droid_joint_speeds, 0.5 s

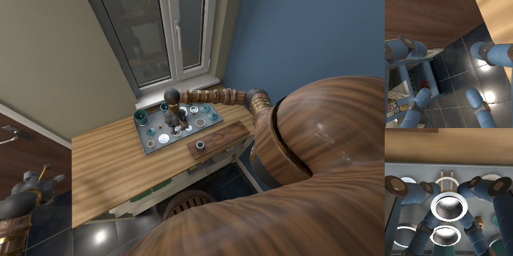R joints 53 64 -99 118 63 -94 20, 565 -173 134, 2 0 -100, 70 72 1, 41, tips 0 -30 178, 30 0 178, 0 31 178, -30 0 178. L joints -68 -49 71 127 11 -73 120, 560 578 154, 59 40 -71, 28 -92 -29, 90, tips 0 55 179, 54 0 179, 0 -55 179, -54 0 179. Torso joints 466. Base. Head -29 57. Camera 97 -32 858, 48 -27 -84, -48 -88 0

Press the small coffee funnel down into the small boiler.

[0.55, 0.05, -0.31, 0.53, -0.10, 0.00, 0.03, 0.79, 0.000, 0.000, 0.000, 0.000, 0.000, 0.000, 0.000, 0.000, 0.000, 0.000, 0.000, 0.000, 0.00, 0.00, 0.00, 0.00, 0.00, 0.00, 0.00, 0.54, 0.000, 0.000, 0.000, 0.000, 0.000, 0.000, 0.000, 0.000, 0.000, 0.000, 0.000, 0.000, 0.001, 0.000, 0.000, 0.000, 0.00, 0.00]
